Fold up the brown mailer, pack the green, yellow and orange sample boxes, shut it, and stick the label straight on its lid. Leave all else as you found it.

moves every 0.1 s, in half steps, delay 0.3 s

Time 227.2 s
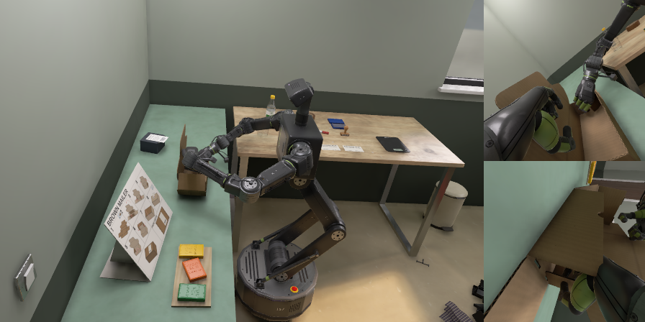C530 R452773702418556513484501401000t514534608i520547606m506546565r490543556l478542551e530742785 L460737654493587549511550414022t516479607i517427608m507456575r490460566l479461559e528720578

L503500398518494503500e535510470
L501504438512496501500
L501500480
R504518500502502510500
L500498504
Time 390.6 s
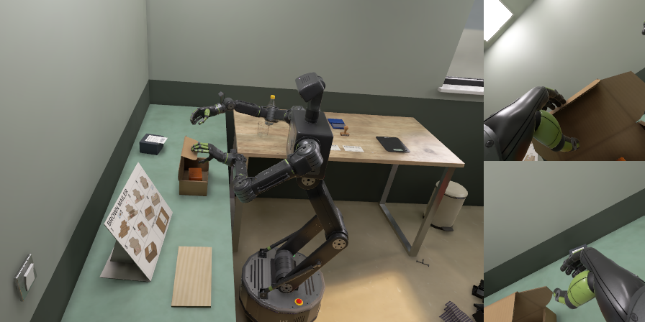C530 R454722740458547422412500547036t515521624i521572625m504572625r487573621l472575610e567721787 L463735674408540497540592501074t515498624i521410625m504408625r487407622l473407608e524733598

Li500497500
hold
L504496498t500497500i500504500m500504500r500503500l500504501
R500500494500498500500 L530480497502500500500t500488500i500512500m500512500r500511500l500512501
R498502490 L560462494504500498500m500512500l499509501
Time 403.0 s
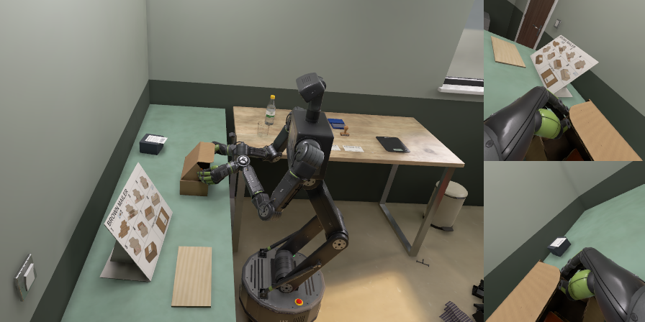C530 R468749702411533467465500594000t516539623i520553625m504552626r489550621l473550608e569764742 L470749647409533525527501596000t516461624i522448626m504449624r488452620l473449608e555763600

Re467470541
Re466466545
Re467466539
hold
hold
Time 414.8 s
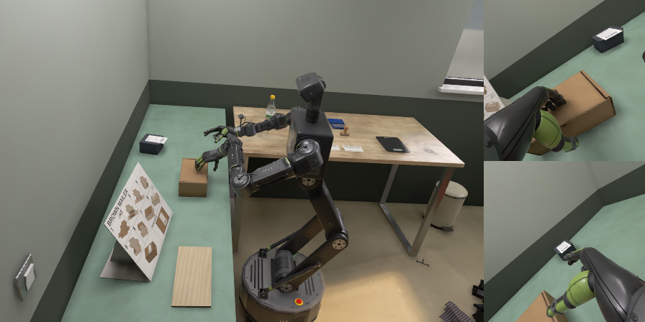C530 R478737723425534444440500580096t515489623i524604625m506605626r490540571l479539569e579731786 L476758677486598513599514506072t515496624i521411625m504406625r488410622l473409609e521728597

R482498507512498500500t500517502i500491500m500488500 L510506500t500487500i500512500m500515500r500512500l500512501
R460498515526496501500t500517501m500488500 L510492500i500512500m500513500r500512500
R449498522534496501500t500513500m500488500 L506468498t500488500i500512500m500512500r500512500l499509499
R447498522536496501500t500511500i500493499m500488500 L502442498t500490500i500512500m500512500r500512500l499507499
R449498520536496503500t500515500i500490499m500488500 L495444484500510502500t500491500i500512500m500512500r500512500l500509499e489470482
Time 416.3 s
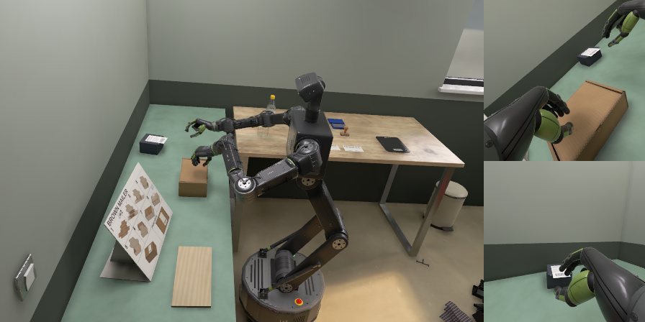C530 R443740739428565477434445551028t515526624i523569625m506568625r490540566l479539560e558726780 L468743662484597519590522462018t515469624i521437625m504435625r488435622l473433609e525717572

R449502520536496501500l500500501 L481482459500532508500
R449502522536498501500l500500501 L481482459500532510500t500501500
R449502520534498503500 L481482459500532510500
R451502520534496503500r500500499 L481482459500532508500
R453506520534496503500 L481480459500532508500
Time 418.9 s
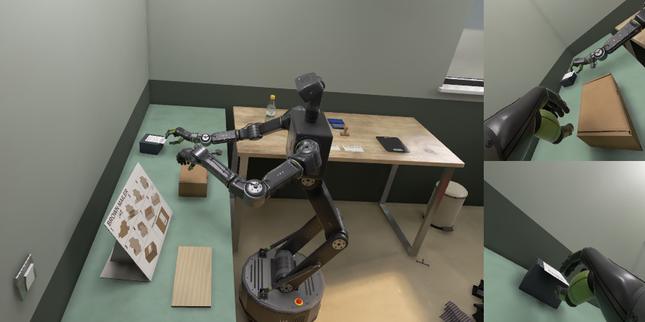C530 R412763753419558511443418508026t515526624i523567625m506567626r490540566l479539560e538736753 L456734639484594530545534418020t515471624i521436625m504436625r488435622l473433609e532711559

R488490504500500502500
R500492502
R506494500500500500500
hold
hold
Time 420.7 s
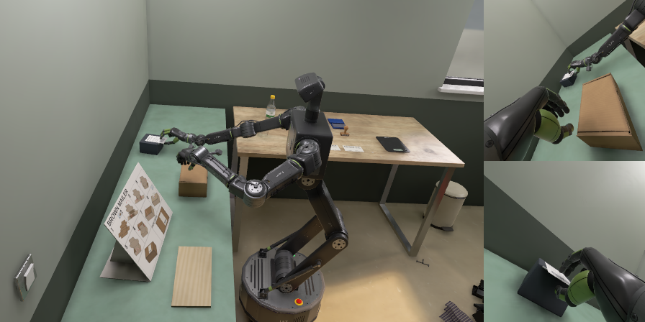C530 R406763753419557511443418508023t515528624i523566626m506565626r490540566l479539560e530729745 L456734639484594530545534418020t515471624i521436625m504436625r488435622l473433609e532711559

R506496500i500495500
Rt500505500i500494500m500494500
Rt500506499i500494499m500499499
Rt500506500i500494500
Rt500506499i500498499
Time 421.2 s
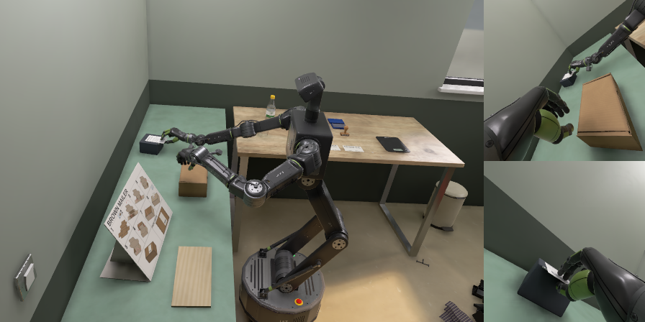C530 R406763753419557511443418508008t515535625i523558626m506557626r490540566l479539560e530729745 L456734639484594530545534418020t515471624i521436625m504436625r488435622l473433609e532711559

Rt500504499i499496499m500495499l500500499
Rt500508496i499494497m500493498r500501498l500500497
Rt501511495i498491496m500491497r500500497l501500497
Ri498492497r500500497
Rt500508497m499493497r500500497l501501497
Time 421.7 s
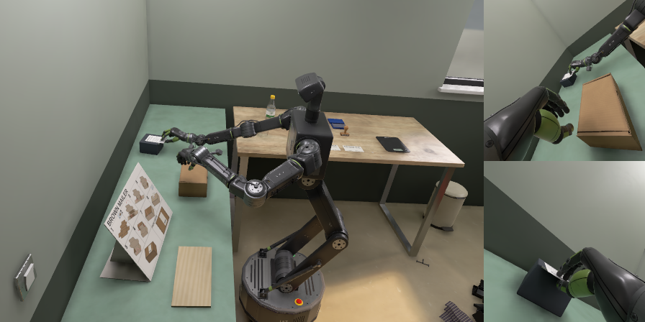C530 R406762753418557511444418508003t516538625i524556626m506556626r490540566l478539560e530729745 L456734639484594530545534418020t515471624i521436625m504436625r488435622l473433609e532711559

Rr500500497
Rr500500497
Rr500500497l500500498
hold
R506502498r500501497l500500498
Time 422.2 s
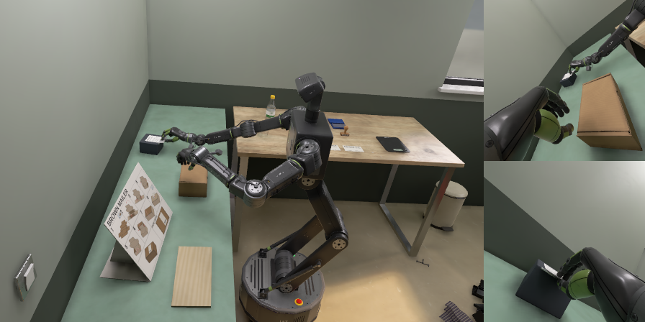C530 R406762753418557511444418508000t515541623i523554626m506555626r490540561l479540555e530729745 L456734639484594530545534418020t515471624i521436625m504436625r488435622l473433609e532711559

R508498498
R510492498l500501498
R512482498
R512464498r499501499
R506444500
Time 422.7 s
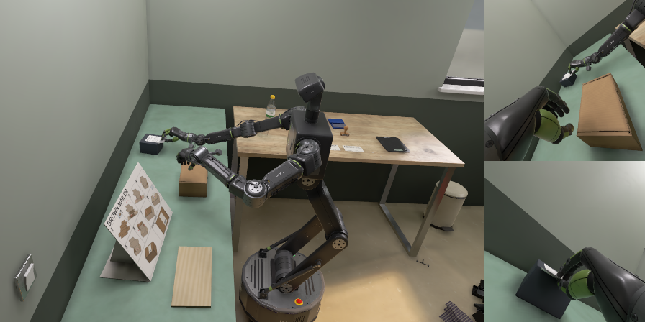C530 R406762753418557511444418508000t515541623i523554625m506555625r490541558l479540553e531730747 L456734639484594530545534418020t515471624i521436625m504436625r488435622l473433609e532711559

R502448500
R500472498m500497499r500501499l500501499
R502492498
hold
hold
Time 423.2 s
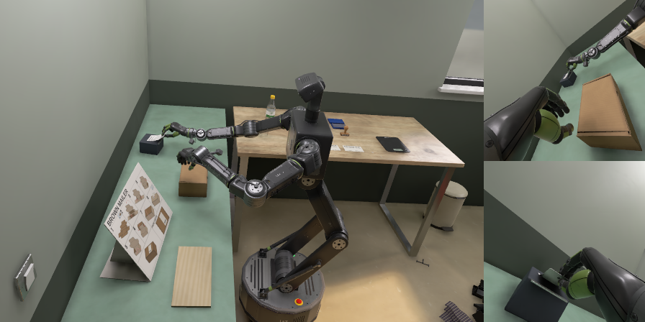C530 R406752753419557510443418507000t515541623i523552625m506552625r490542557l478541551e534731751 L456733639483594530545534418020t515471624i521436625m504436625r488435622l473433609e532711559

R492458502
R480424503
R484418493
R499434480500498502500
R527456461
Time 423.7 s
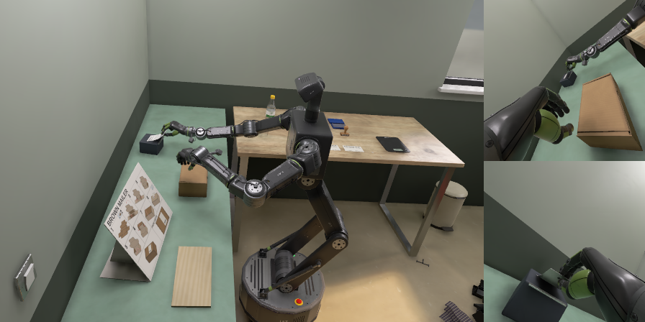C530 R405750754419557511443418508000t515541623i523552625m506553625r490542556l478542551e533730750 L456734639484594530545534418020t515471624i521436625m504436625r488435622l473433609e532711559

R554482440500496502500
R566498432500494500500e538514545
R566496432500494502500e531512533
R564496432500494502500e527516521
R564496428500494502500e524518513
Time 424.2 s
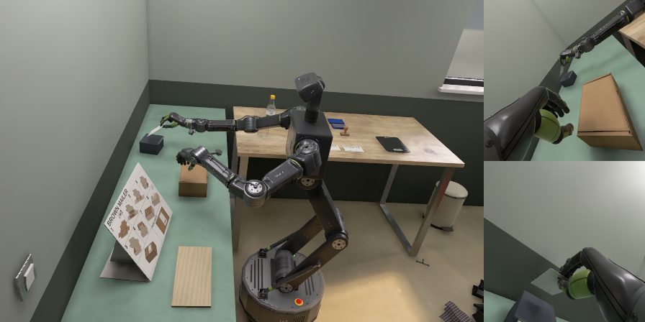C530 R409736743418556509444417506000t515541623i523552625m506553625r490542556l478542551e537728760 L456734639484594530545534418020t515471624i521436625m504436625r488435622l473433609e532711559

R562496430500496502500e520518509
R562494432498496504500e516518503
R562494432498494504500e514518502
R562494432e512516498
R562494432500496502500
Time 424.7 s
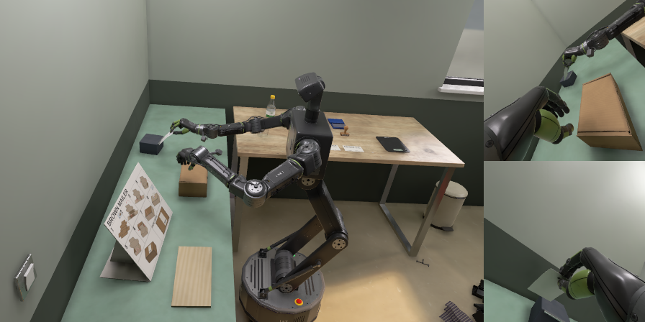C530 R426735724417555505445416503000t515541623i523552625m506553625r490542556l478542551e544732765 L456734639484594530545534418020t515471624i521436625m504436625r488435622l473433609e532711559

R562494430500494502500
R562496432500494502500
R562494432500494504500
R562494432e499520478
R562496432500496502500e497518476
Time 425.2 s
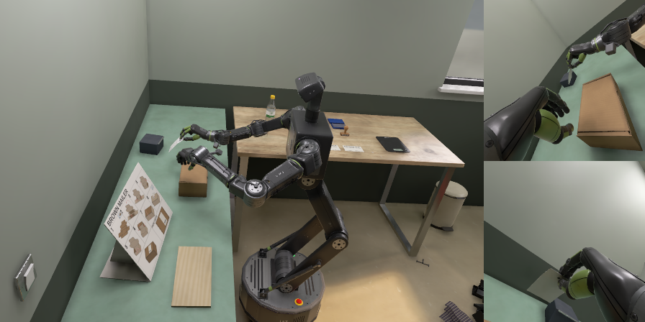C530 R443734706415553501447415501000t515541623i523552625m506553625r490542556l478542551e547738763 L456734639484594530545534418020t515471624i521436625m504436625r488435622l473433609e532711559

R562496432500494502500
R562496432500494502500
R562494432500494502500
R558494436500496502500e497522462
R537496461500498502500e495512476
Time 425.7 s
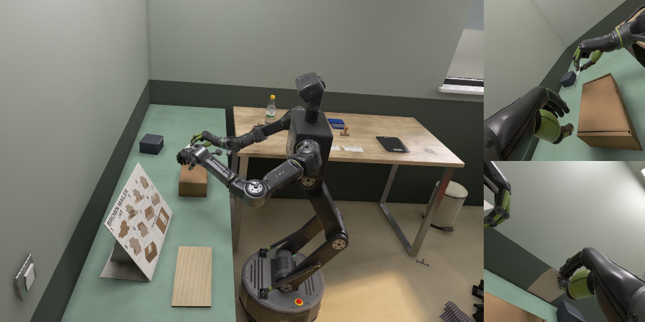C530 R459733687414551497449414498000t515541623i523552625m506553625r490542556l478542551e548744756 L456734639484594530545534418020t515471624i521436625m504436625r488435622l473433609e532711559

R514498488
hold
hold
hold
hold
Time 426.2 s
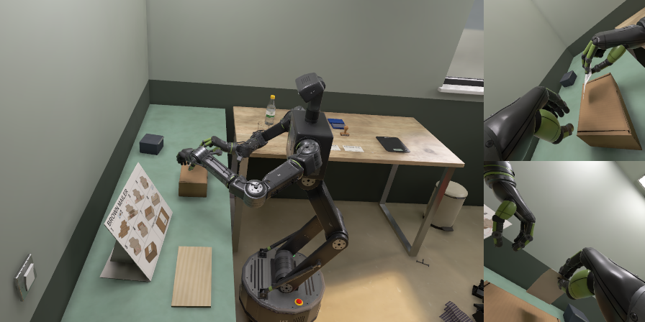C530 R469733676414550495450413497000t515541623i523552625m506553625r490542556l478542551e547747750 L456734639484594530545534418020t515471624i521436625m504436625r488435622l473433609e532711559

R502498502
R500498504
hold
hold
hold
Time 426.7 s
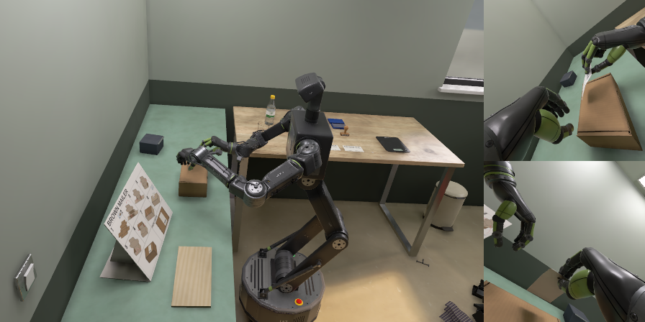C530 R469733676414550495450413497000t515541623i523552625m506553625r490542556l478542551e547747751 L456734639484594530545534418020t515471624i521436625m504436625r488435622l473433609e532711559

R496516506 L495504532502502500500
R492534510 L488512562502506502500e469508543
R492540510 L487516576502506502500e466508551
R494538506 L485512575502506502500e470506551
R502536502 L487514574504506502500
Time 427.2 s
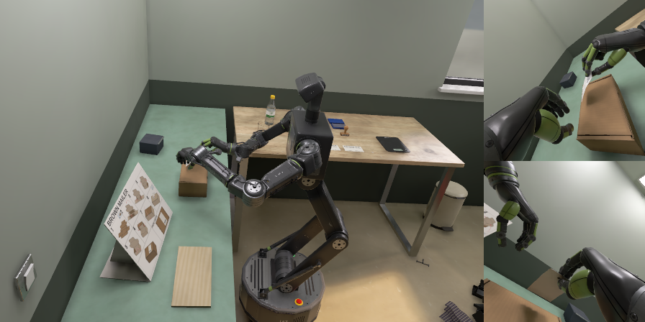C530 R467737677414550495450413497000t515541623i523552625m506553625r490542556l478542551e549748751 L455735645484594531543535417020t515471624i521436625m504436625r488435622l473433609e529712563

R512532500 L486512572504506502500
R518532499t501506498i499495497r500501500 L488514570504506502500
R520532501 L488514570504506504500
R518530501 L486514572502506504500
R516526501 L486512569502506502500
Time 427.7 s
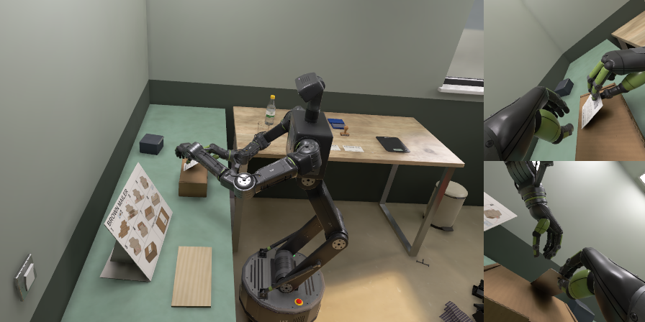C530 R468747678414550495450413497000t515541623i523552625m506553625r490543556l478542551e553751752 L450739665485592535538538416020t515471624i521436625m504436625r488435622l473433609e521714578

R512516502e504500504 L493506542
hold
L502496498
hold
hold
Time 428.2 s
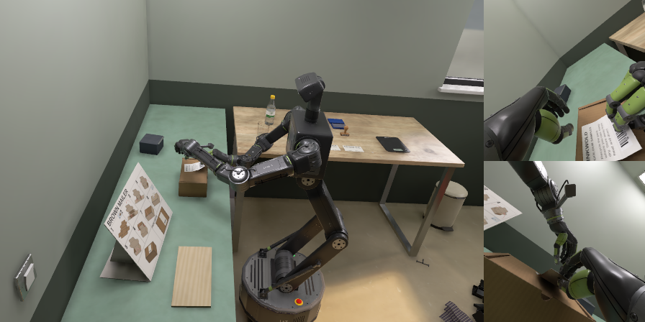C530 R471753678414550495450413497000t515541623i523552624m506553625r490543556l478542551e556752752 L447743679486592537534540415020t515471624i521436625m504436625r488435622l473433609e517716591

hold
hold
hold
L504496500
hold
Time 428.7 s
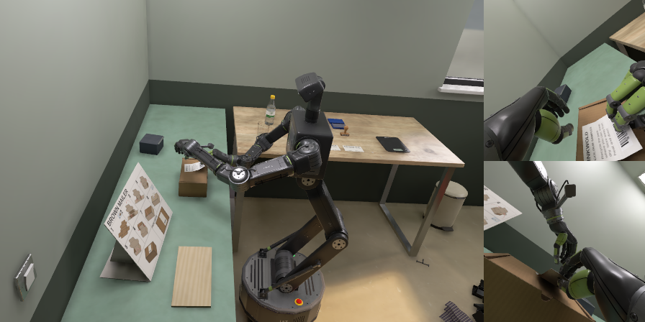C530 R471752678414550495450413497000t515541623i523552624m506553625r490543556l478542551e556752752 L447742679485592538534540415020t515471624i521436625m504436625r488435622l473433609e517716591

hold
hold
R498496498500504500500
R496496498500508500500
R496498496500508500500
R496500498500508500500
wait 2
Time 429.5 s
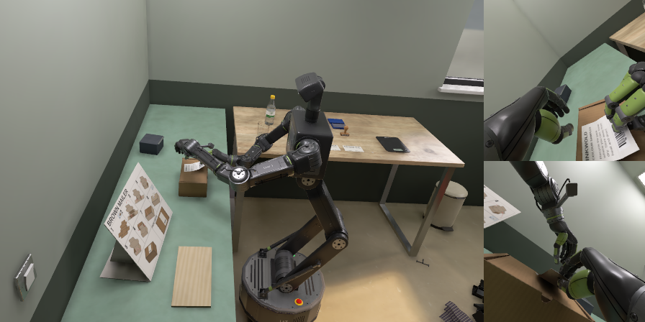C530 R471752678413550498450413499000t515541623i523552624m506553625r490543556l478542551e555753750 L447742679485592537534540415020t515471624i521436625m504436625r488435622l473433609e517716591

hold
L496522508
R502498498i499496499m499496498 L490546514
L494552510
R502498500 L502542504e504518510
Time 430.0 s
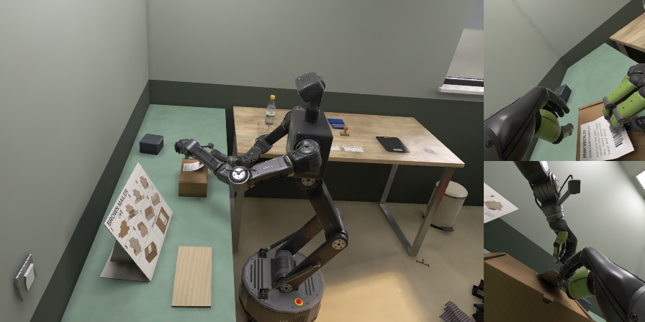C530 R470752678413550500450413500000t515541623i523552624m506553625r490543556l478542551e555754748 L447742679485592537534540415020t515471624i521436625m504436625r488435622l473433609e517716591

L506532500e504512504
L506526498e502512506
L504520498
L502522500
Lt499504501
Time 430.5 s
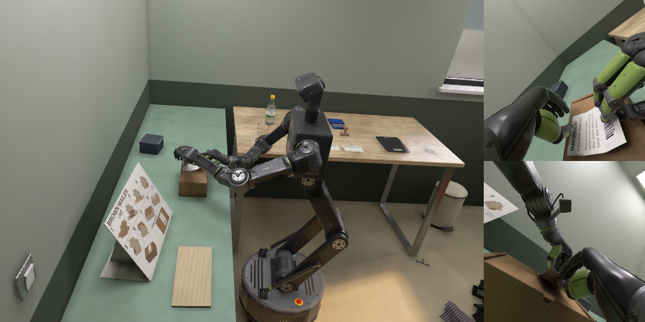C530 R470752678413550500450413500000t515541623i523552625m505553625r490543556l478542551e555754748 L446755681485591538534540415020t515471624i521436625m504436625r488435622l473433609e518721595

L502516502500502500500t499506502
Lt498508502
Lt498510502
Rt501505499i500496499m500498499 Lt497512503
Rt500502500i500499500m500499500 Lt497513503
